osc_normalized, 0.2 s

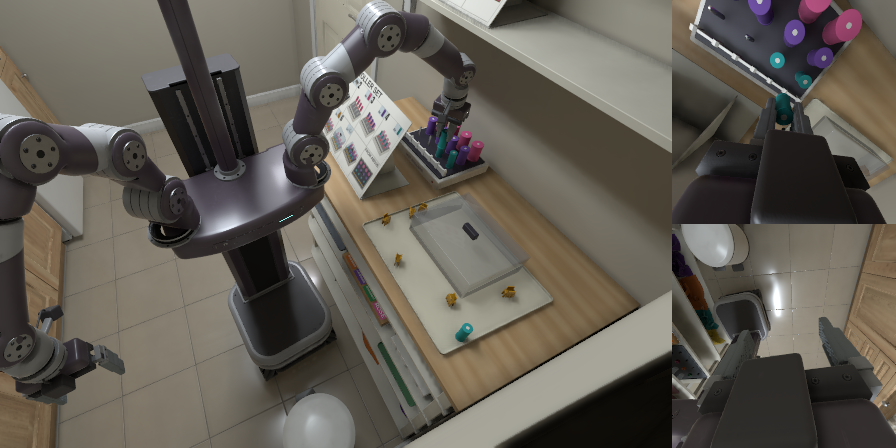R 322 -432 143, 0 0 -100, 0 -100 0, 94. L 132 640 184, -5 15 -99, 94 33 0, 24. Base. Camera 705 -101 840, -53 31 -79, 51 86 0

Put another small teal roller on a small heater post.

[0.000, 0.000, 0.000, 0.000, 0.000, 0.000, -1.00, -0.249, 0.149, -0.014, -0.004, 0.004, -0.192, 1.00, 0.000, 0.000, 0.000]
